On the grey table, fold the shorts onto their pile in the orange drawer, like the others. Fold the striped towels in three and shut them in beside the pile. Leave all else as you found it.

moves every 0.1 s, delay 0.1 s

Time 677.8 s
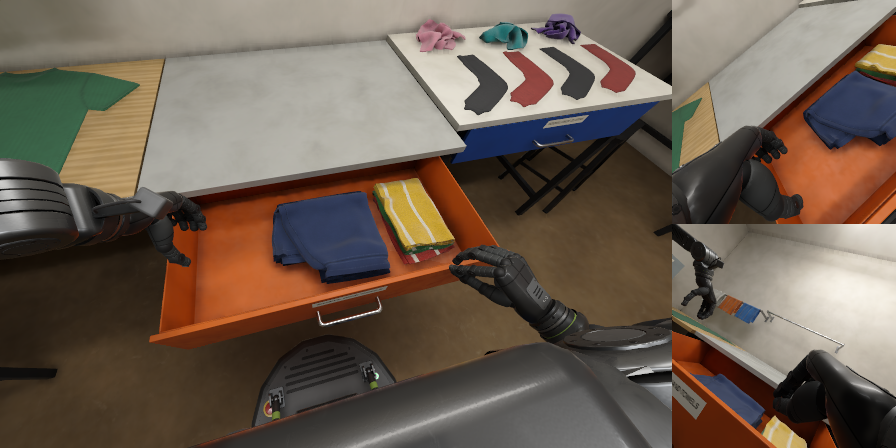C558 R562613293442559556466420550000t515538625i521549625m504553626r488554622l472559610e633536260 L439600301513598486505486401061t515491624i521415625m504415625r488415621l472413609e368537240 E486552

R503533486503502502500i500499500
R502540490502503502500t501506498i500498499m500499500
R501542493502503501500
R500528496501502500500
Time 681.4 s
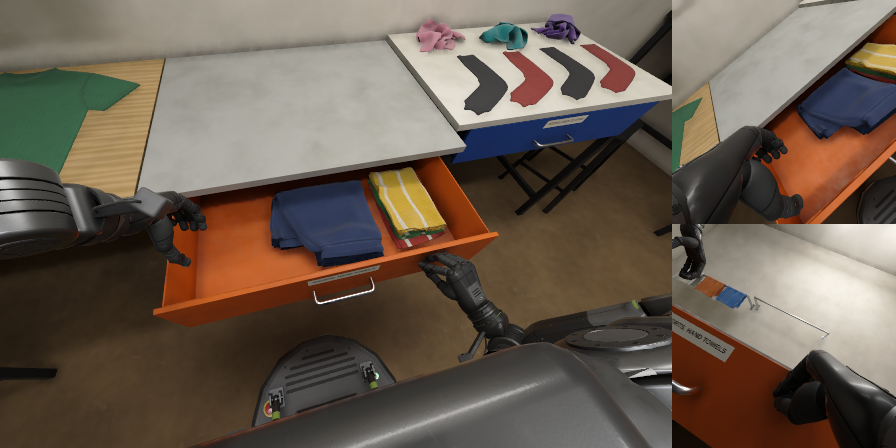C558 R558641308450553568478416550000t514539624i522548625m504550624r488549621l473553610e630572267 L439600301513598486505486401061t515491624i521415625m504415625r488415621l472413609e368537240 E486552

R493500524500502500500
R493499524500502500500e496504508
R493499525500502500500
R493499526500502500500
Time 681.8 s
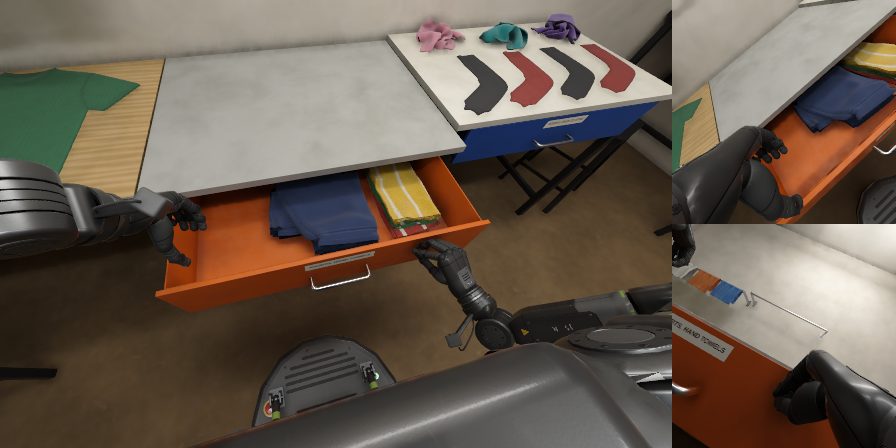C558 R555641318452553570480416550000t514539624i522548625m504549624r488549621l473553610e628574270 L439600301513598486505486401061t515491624i521415625m504415625r488415621l472413609e368537240 E486552

R493500526500502500500
R493500525500502500500
R493499525500502500500
R494499525
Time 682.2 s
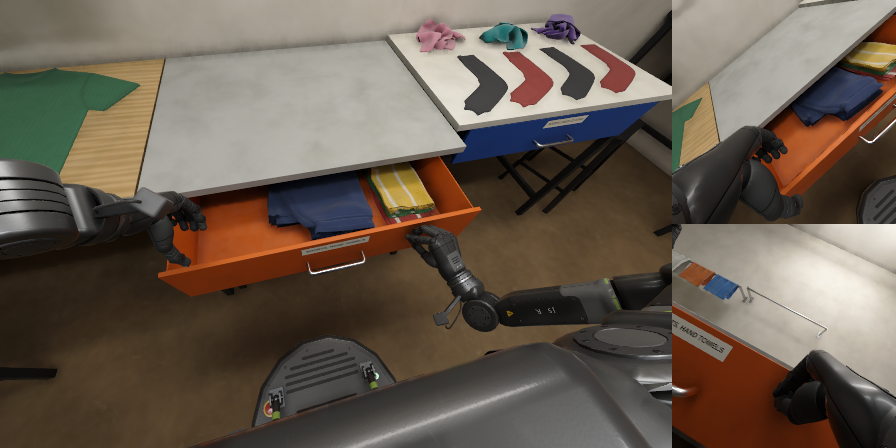C558 R553641327454553571482416551000t514539624i522548625m504549624r488549621l473553610e627576272 L439600301513598486505486401061t515491624i521415625m504415625r488415621l472413609e368537240 E486552

R494499525500501500500
R493500525501501500500
R493500526501502500500
R493499527
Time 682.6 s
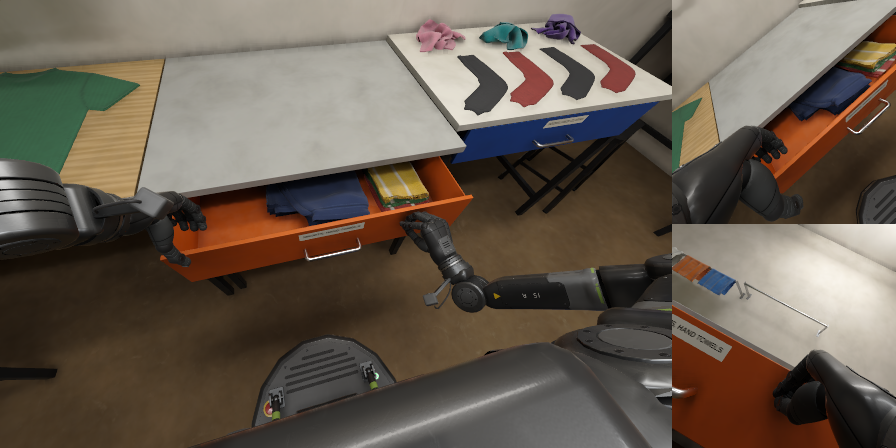C558 R550641337455552572483415551000t514539624i522548625m504549624r488549621l473553610e625579275 L439600301513598486505486401061t515491624i521415625m504415625r488415621l472413609e368537240 E486552

R493499528500501500500
R493499528
R493500527501501501500e491507512
R493499526e490507513
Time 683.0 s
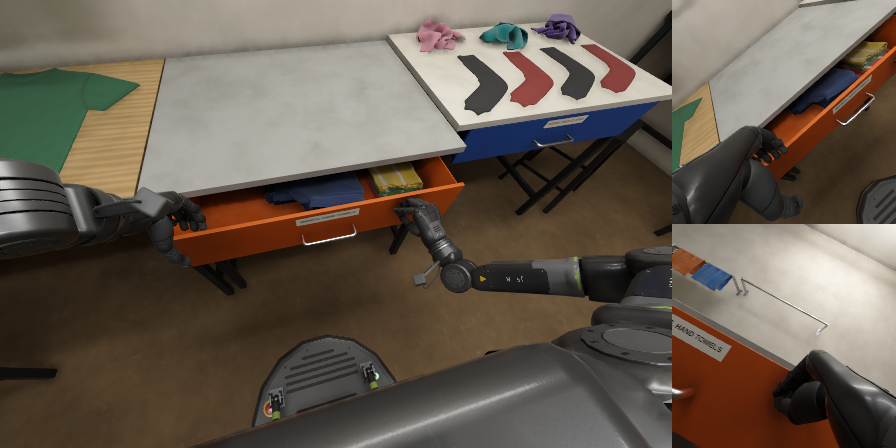C558 R548641349456552573484415550000t514539624i522548625m504549624r488549621l473553610e622582278 L439600301513598486505486401061t515491624i521415625m504415625r488415621l472413609e368537240 E486552

R493499525501501500500
R493499523
R494499521501501500500
R495499519
